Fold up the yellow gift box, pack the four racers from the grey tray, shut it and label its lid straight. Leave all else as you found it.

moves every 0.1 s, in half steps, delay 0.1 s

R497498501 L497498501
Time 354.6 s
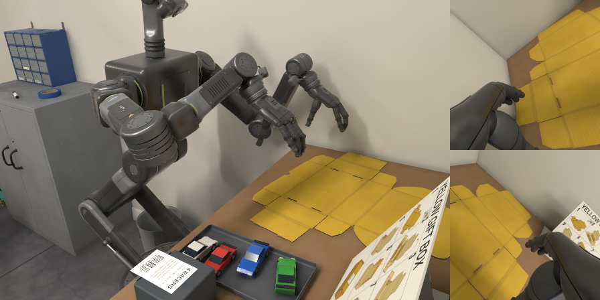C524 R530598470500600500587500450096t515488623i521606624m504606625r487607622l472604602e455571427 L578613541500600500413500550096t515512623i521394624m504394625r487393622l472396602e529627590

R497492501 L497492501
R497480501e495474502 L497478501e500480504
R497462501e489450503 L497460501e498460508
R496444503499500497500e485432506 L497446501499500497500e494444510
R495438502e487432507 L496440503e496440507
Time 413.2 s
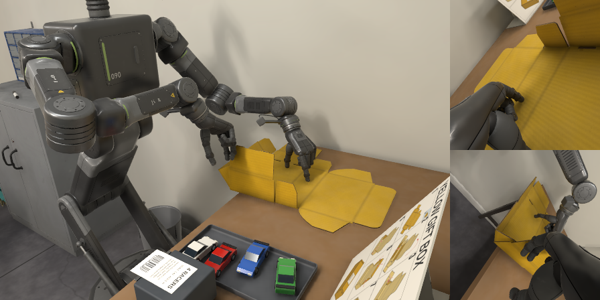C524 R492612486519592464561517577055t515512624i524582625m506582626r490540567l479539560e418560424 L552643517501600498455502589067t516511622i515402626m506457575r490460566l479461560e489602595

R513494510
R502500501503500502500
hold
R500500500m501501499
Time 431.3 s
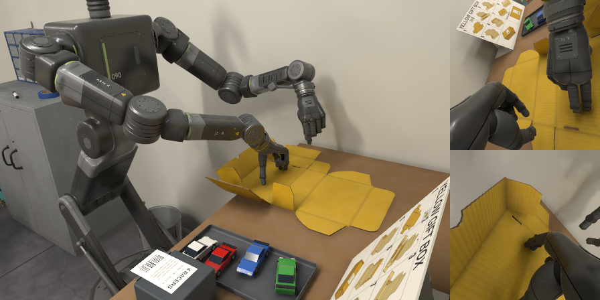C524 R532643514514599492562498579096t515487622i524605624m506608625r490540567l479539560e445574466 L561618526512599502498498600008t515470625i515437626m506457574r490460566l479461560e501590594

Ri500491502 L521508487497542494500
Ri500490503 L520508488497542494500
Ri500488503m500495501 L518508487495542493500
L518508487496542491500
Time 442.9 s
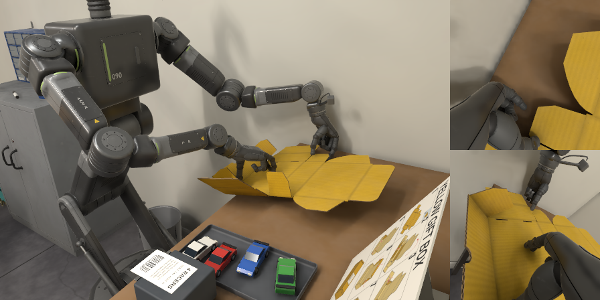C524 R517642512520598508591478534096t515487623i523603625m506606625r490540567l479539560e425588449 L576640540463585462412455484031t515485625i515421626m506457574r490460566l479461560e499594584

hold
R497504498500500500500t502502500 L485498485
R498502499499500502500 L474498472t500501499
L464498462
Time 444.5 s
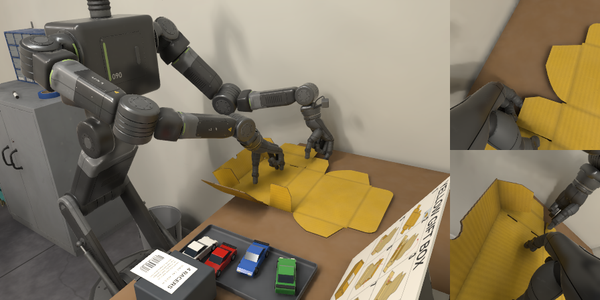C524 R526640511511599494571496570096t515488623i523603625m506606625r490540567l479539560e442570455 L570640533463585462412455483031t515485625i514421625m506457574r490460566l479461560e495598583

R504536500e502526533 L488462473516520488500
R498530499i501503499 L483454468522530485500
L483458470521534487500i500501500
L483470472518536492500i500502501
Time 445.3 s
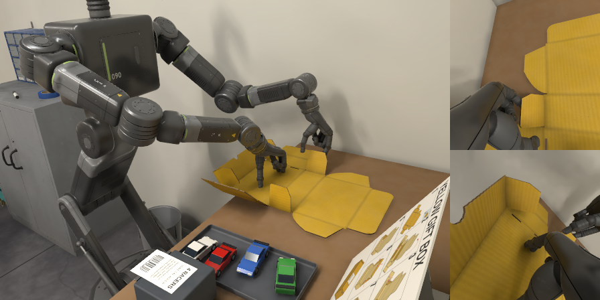C524 R529643511514599492564497577096t515486622i524605625m506605625r490540567l479539560e443573460 L565630526466594494406467510032t515485625i515421626m506457574r490460566l479461560e498595580

Rt501503501 L485494473510540499500i500501500
Ri500503499m501504501 L485498473509540500500
L485502473507540499500
Ri500503499 L485506473506540501500
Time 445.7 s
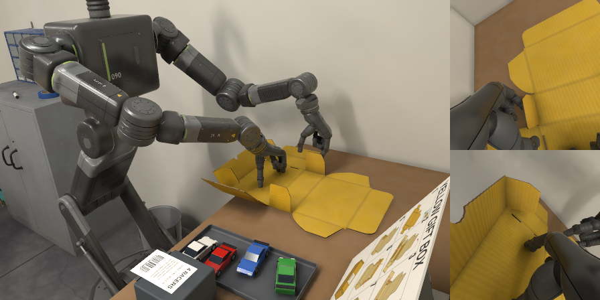C524 R529643511514599492564497577096t515487623i524606624m506605625r490540567l479539560e443573460 L562629521468594508411467532031t515485625i515422626m506457574r490460566l479461560e500593577

Rm501505500 L487510474504540500500
Rt501503500i500499500 L489514478503540502500i500499500
L490520481502540501500
L492524482502540501500
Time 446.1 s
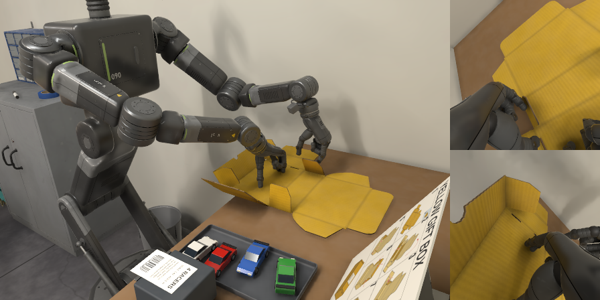C524 R529643511514599492564497577096t515487623i524607624m506605625r490540567l479539560e443573460 L560630518471594518421465550031t515485625i515422626m506457574r490460566l479461560e501591575

Rt501504501m500505500 L494528483500540500500
Rt501505501 L498534487498540499500i500498500
L500536491498538499500
L500526496498526499500
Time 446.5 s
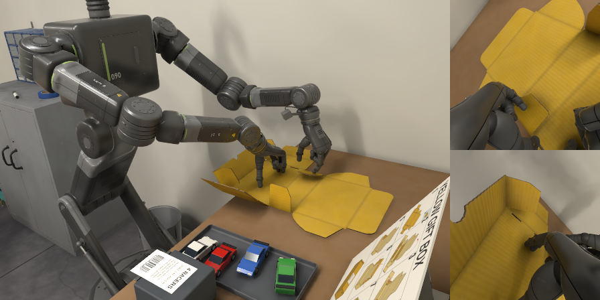C524 R529643510514599492564498577096t515487622i524606624m506606625r490540567l479539560e443573460 L559636515476594526437465569031t515485625i515422625m506457574r490460566l479461560e501591574

Li500498500
Li501496500
L498504499500500500500
Li501495500
L498504499
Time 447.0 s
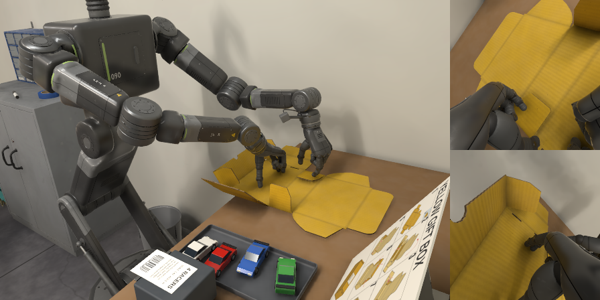C524 R529643510514599492564498577096t515488622i524606624m506607625r490540567l479539560e443573460 L559638514481594527445466577031t515485625i515423625m506457574r490460566l479461560e501590574

Li500494500
hold
Rm500503501 Li500494501
Li501493501
L500504500
hold
Li500492501
hold
hold
Rm501503500 Li500491500
hold
Li500490500
hold
hold
Li500489500
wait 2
Rt502504501
Li499489500
Li499488500
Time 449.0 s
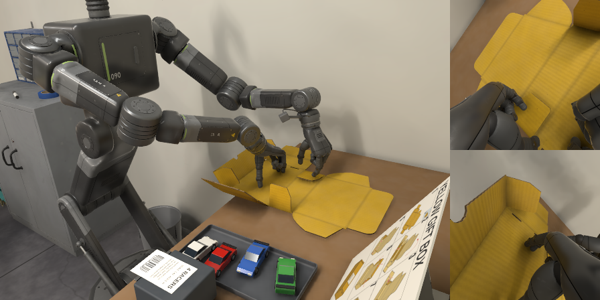C524 R529643510514599492564498577096t515488622i524606624m506607625r490540567l479539560e443573460 L559638515481594527445467577031t515485625i515422625m506457574r490460566l479461560e501591574

Rm501502500
hold
hold
Li500488500
hold
Ri500499501 Li500487500
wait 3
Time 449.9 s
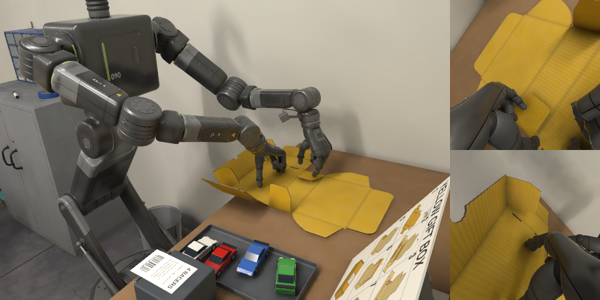C524 R529643510514599491564498577096t515488622i524606624m506607625r490540567l479539560e443573460 L559638515481594527445467577031t515485625i515421626m506457574r490460566l479461560e501591574

Li499487499
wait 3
Li500489500
Rm501501501
hold
hold
Li500490500
hold
hold
L495470497498498499500t500497500i500497501
L493436501496500495500t500492500i500507501
L499408513488506489500t500488500i500511500
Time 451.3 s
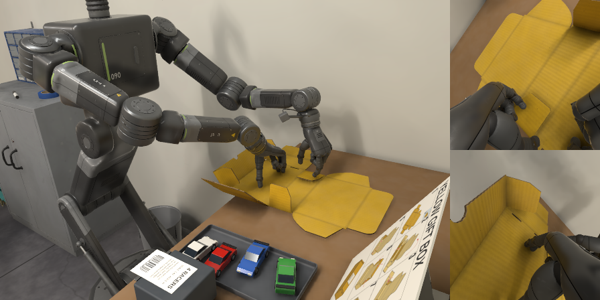C524 R529643510514599492564498577096t515488622i524606624m506607625r490540567l479539560e443573460 L559638515481594527445467577032t515485625i515419625m506457574r490460566l479461560e501591574

L508410532480514482500t500488500i500510500
Ri499500500m500501501 L512428536478524481500t500494500i500510500
L512450527481532485500t500496500i500506500
L511474513486536488500t500497500i500508500
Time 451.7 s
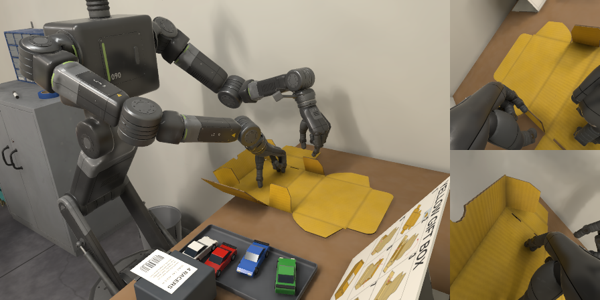C524 R529643510514599492564498577096t516488622i524606624m507606625r490540567l479539560e443573460 L560621518493598518449481584015t515472625i515428626m506457574r490460566l479461560e502591584

L510490503491538491500t500497499i500505499
L508500498493540492500t500491497i501511497m500500498r500500498l500500498
Rm500502501 L508504498494540494500t500499500i500502500m500499500r500500501l501500500
L507504499495540493500t500502501r500500501l501500500
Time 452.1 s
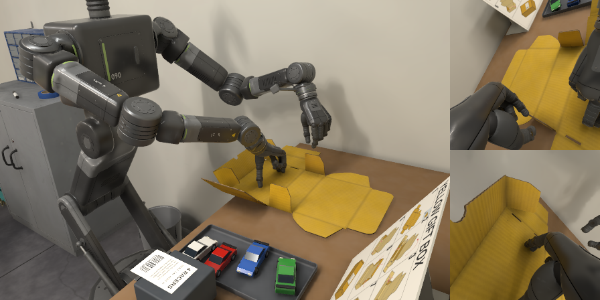C524 R529643510514599492564498577096t515488622i523606624m506606625r490540567l479539560e443573460 L562618519503599511470490595006t515468624i515437625m506457574r490460566l479461559e502590588

Rt501504501i500499500 L507504499495540493500m500500501r500500501l500500501
Ri501500500 L507504499495542493500i500499500
Rm500502500 L508504498494540494500
L508502498493542492500
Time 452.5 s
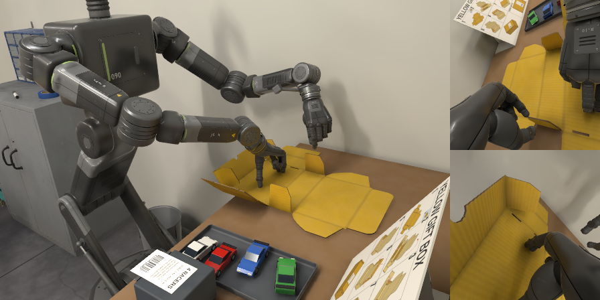C524 R529643510514599492564497577096t515487622i523605624m506606626r490540567l479539560e443573460 L564619519510599506496495600008t515470625i515437626m506457574r490460566l479461560e504588588

L508502498493542492500
Rt501505501 L508502498493540492500
L508502498495540493500
L507504499495540493500
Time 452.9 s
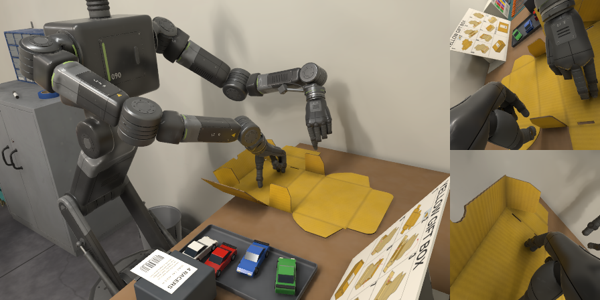C524 R529643511514599492564498577096t515487622i524606624m506606625r490540567l479539560e443573460 L566620519516599498523498597008t515470625i515437625m506457574r490460566l478461560e506585586

L507504499495542493500
L509504500495542493500
L508502498495538493500
L505500498496524495500
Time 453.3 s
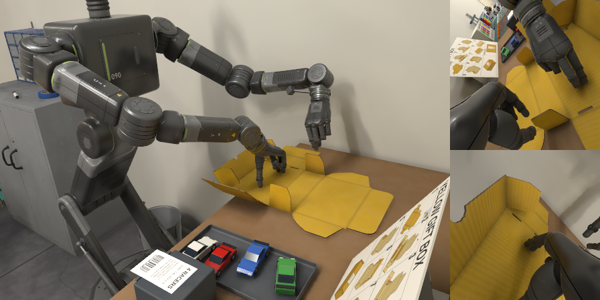C524 R529643510514599492564498577096t515488622i524606624m506606625r490540567l479539560e443573460 L567620518519598490548500588008t515470625i515437625m506457574r490460566l478461560e509581583

hold
L500500500
Ri499500500 L500500500500500500500
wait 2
Ri500499500m500502501
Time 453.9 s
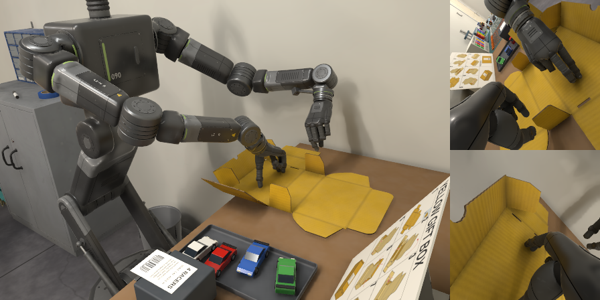C524 R529643510514599492564498577096t515488622i523606624m506606625r490540567l479539560e443573460 L568621518520597486557500582008t515470625i515437625m506457574r490460566l479461560e510580581

hold
hold
Rt500505501
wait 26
R490502494 L496518491
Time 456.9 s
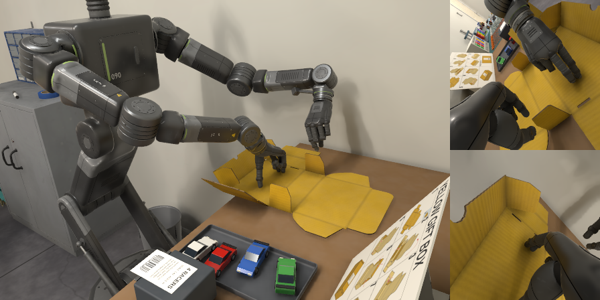C524 R529643510514599492564498577096t515487622i523606624m506606625r490540567l479539560e443573460 L568621518520597486557500582008t515470625i515437625m506457574r490460566l479461560e510580581

R485488490m500503500 L490536485
R485484490499502502500 L489548487
Rt500499501m500499500 L494542494501502498500
Rt500496500m500498500 L496538503
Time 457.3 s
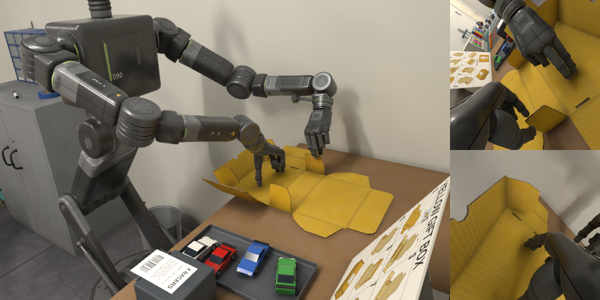C524 R527642509513599491564499577096t515492623i523605624m506609625r490540567l479539560e442572457 L567628516519597486557501582008t515470625i515437625m506457574r490460566l478461560e509582580

L497538505
Rm500498500 L500526504
L499510502
hold
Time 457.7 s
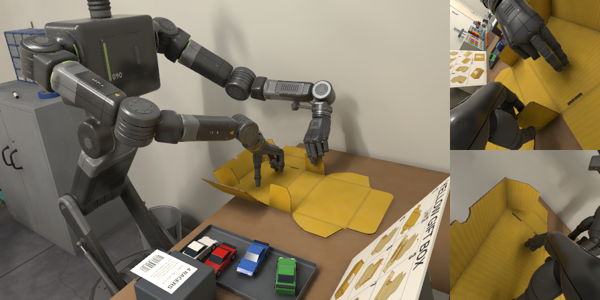C524 R527641509512599491564499577096t515488623i523605624m506607625r490540567l479539560e442572456 L567634517520597486558500582008t515470625i515437625m506457574r490460566l478461560e508583578

hold
hold
R497498501
hold
L496496500
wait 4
Lt500494500i500505500
hold
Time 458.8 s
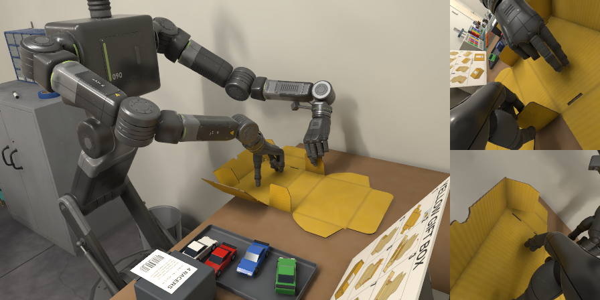C524 R527641509512599491564499577096t515488623i523605624m506606625r490540567l479539560e442572457 L567634517520597486558500582008t515470625i515437625m506457574r490460566l479461560e508583578

Lt500494500i501505500
Lt500494500i501506500
Lt500494500i501505500
Lt500494500i501506500
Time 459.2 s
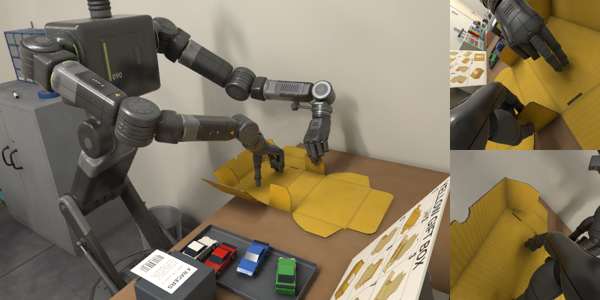C524 R527641509512599491564499577096t515488623i523605624m506606625r490540567l479539560e442572457 L567634517520597486558500582000t515463625i516443626m506457574r490460566l478461560e508583578

Lt500495498i501506498
Lt502483492i503518492m500500498r500500498l500499498
Lt503471485i505528484m500500497r500500497l501500497
Lt504467483i506531482m500500497r500500497l501499497
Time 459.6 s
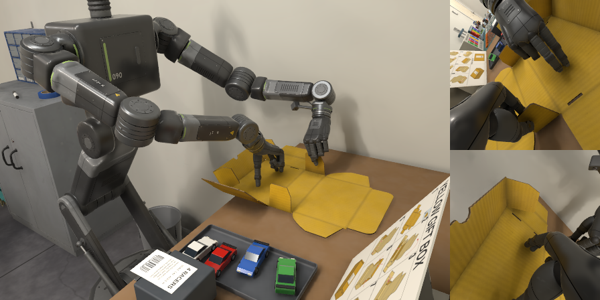C524 R527641509512599491564499577096t515488623i523605624m506606625r490540567l479539560e442572457 L567634517520597486558500582000t515460625i517447626m506457574r490460566l478461559e508583578

Lm500500497r500500497l501499497
Lm500500497r500500497
Lm500500497r500500497l500500498
R501498498500502500500 L499498497m500500497r500500497l500500498
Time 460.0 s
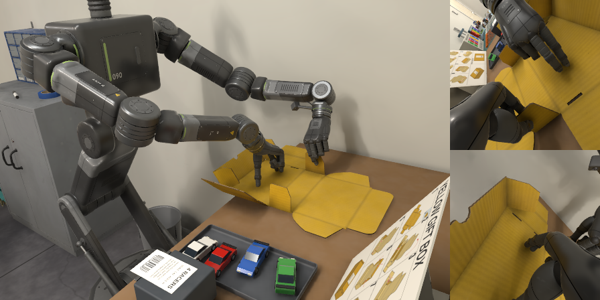C524 R527641509512599491564499577096t515488623i523605624m506606625r490540567l479539560e442572457 L567634517520597486558500582000t515459624i517447625m506457570r490460562l479460556e508583578

R505500498500504500500 L507498492500504500500
R510500499500508500500 L511496488500508500500m500500497r500499497l500499498
R510502499500508500500 L515496485500510500500
R508506498500508500500 L510496487m500500497l500499498
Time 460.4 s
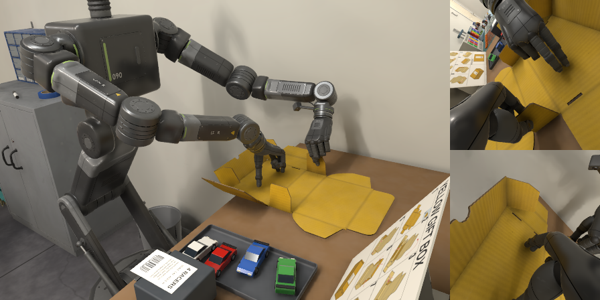C524 R528642509512599491566499575096t515488623i523605624m506606625r490540567l479539560e443572458 L568634516519597485560500580000t515459624i517447625m506456566r490460559l479459553e509580575

R503514499 Lm500499498r499499499
R500520500
R497524498498500499500
R495528497i500501500 L494492506499500497500m500499499r500499499
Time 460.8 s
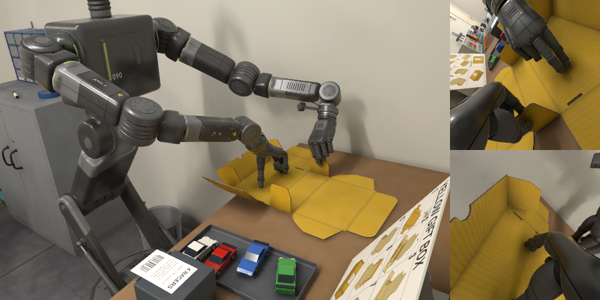C524 R530643509512599491569498573096t515488623i523605624m506605625r490540567l479539560e443573460 L570634514519597485562500579000t515459624i517447625m506456564r490458557l478458551e511576571

Ri501501500m500502500 L489486517497500496500
Rt501502501 L483480527495500493500
Rm501504501 L474478531491500491500
Rt502504501 L466482532491502488500
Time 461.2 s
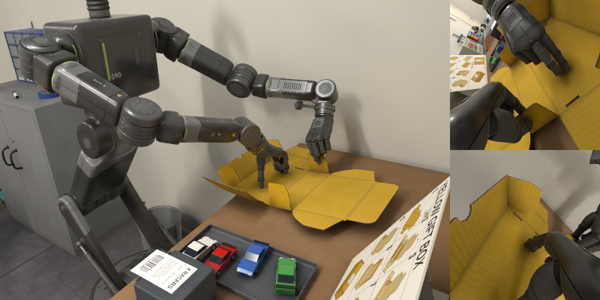C524 R530643509514599491569497573096t514485622i524606624m506604624r490540567l479539560e443573460 L569632516522596483562500579000t514458624i516447625m506455563r490458556l478458551e509580577

Rm500505502 L462484531491502488500
Rm499506501 L459490532489500487500
Rt502505502m499506501 L458496534485498485500
Ri499499500m498506501 L464500528487498486500
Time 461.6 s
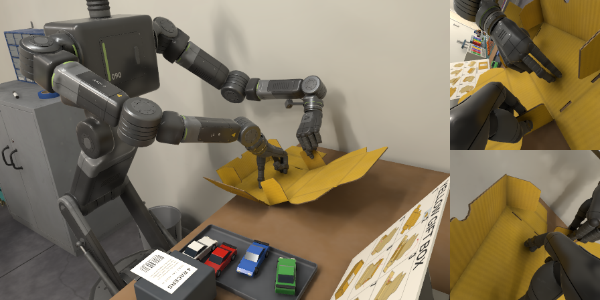C524 R530643509514599491568497573096t514486622i524606624m508604625r490540567l479539560e443573460 L563630521530593477562500579000t514458624i516447625m506455563r490458556l478458551e503589590

Rt502505502 L477500517t507469484r500499499
Rm498507501
Rt503505501
hold
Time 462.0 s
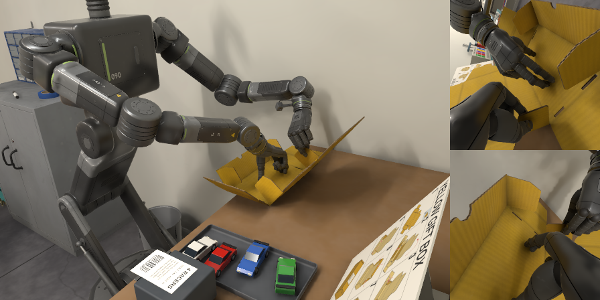C524 R530643509514599491568496573096t514487623i524606624m507605625r490540567l479539560e443573460 L559630525536589472561500579000t514458624i516447625m506455563r490457556l478458551e497594598

Rm498506500
Rt503506502
hold
Rm499503500
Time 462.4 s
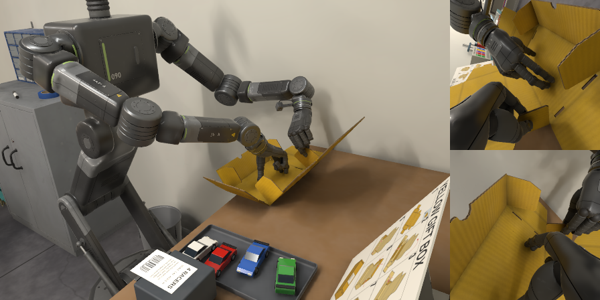C524 R530643509514599491568497573096t515487622i523606624m506608626r490540567l479539560e443573460 L559630525536589472561500579000t514458624i516447625m506455563r490457556l478458551e497594598

R494526494t503506501m500501500
Rm500499500
Rt503506501m501497501 L495500502500500500500
Rm501496501 L487502511497496498500
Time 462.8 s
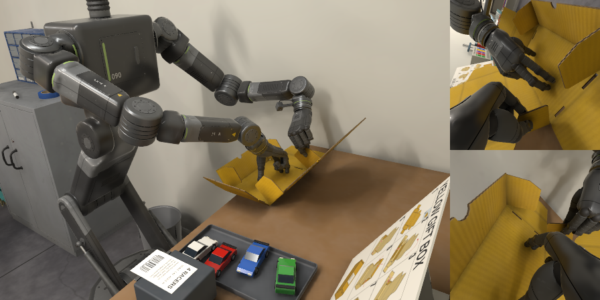C524 R530643509513599491568498573096t515486622i524606624m505612625r490540567l479539560e443573461 L559630525536589472561500579000t514458624i516447625m506455563r490457556l478458551e497594598

Rt503505501i500499500m501494501 L478506520493494496500
Rm501493501 L469512526490492492500
Ri500498501m501492502 L468516525489492491500
Ri499495502m501491502 L469522524486488492500
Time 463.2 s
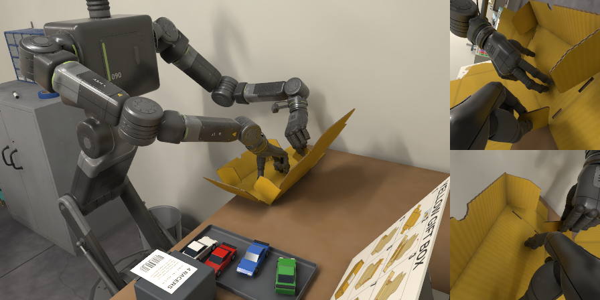C524 R530643509513599490568498573096t515486622i524606623m506612624r490540567l479539560e443573461 L557630527540586469558502581000t514458624i516447625m506455563r490457556l478458551e493597603

Ri499494502m501491502 L470524520483486493500
Rt503506502m501490502 L478520515488488498500t509469484
Ri499493502m501490502
Rt503507502i498493502m501490502
